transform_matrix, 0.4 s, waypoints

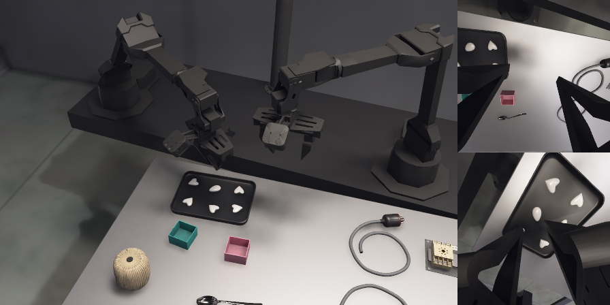R 338 -14 94, -5 4 -100, 55 84 1, 29. L 320 168 176, -4 6 -100, 2 100 6, 66. Camera 1096 321 868, -70 -27 -66, -36 93 0
right matrix: -0.835 0.548 -0.054 0.338 0.546 0.836 0.042 -0.014 0.068 0.005 -0.998 0.094; gripper: 0.029
left matrix: -0.999 0.022 -0.036 0.320 0.020 0.998 0.056 0.168 0.037 0.056 -0.998 0.176; gripper: 0.066

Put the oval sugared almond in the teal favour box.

right matrix: -0.781 0.621 -0.064 0.342 0.619 0.784 0.053 -0.009 0.083 0.002 -0.997 0.019
left matrix: -0.999 0.022 -0.037 0.320 0.020 0.998 0.056 0.168 0.038 0.055 -0.998 0.176
